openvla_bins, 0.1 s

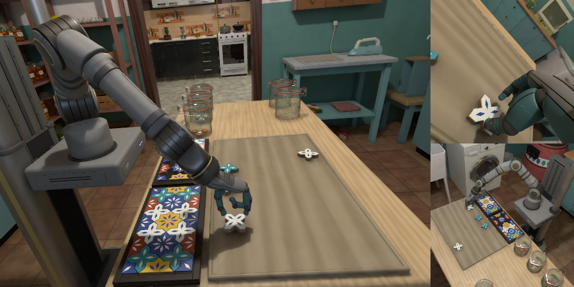R 44 152 572, 9 89 44, 99 -5 -10, 23, tips 12 15 105, 13 64 106, 6 37 62. Base. Camera 1223, -8 -89 -44

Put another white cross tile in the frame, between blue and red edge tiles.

128 130 129 128 128 128 72 128 128 128 128 128 128 128 128 128 128 128 128
